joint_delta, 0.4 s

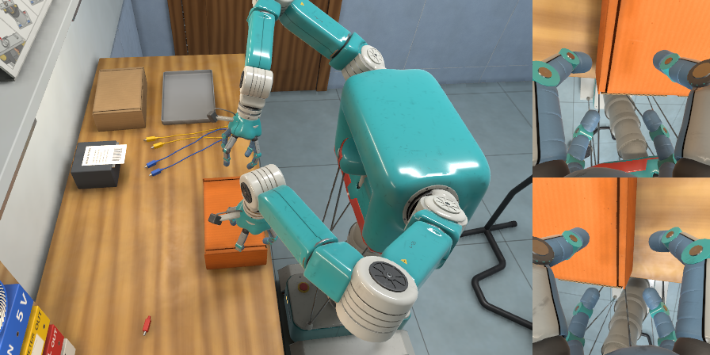R joints 119 52 -96 116 -77 57 42, 425 -66 140, 24 23 -94, -68 -65 -33, 71, tips 0 -44 123, 40 0 123, 0 40 123, -40 0 123. L joints 109 69 -89 117 -68 69 33, 415 173 141, 8 -20 -98, 81 -55 18, 71, tips 0 44 124, 41 0 123, 0 -40 123, -40 0 123. Torso joints 377. Base. Camera 474 725 958, -11 -65 -75, -99 12 3

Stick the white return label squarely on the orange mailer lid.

R527510448494324501552469t500515500i484500500m500484500r516500500 L513441493420499527530470t500485500i481500500m500515500r516500500 B500500500
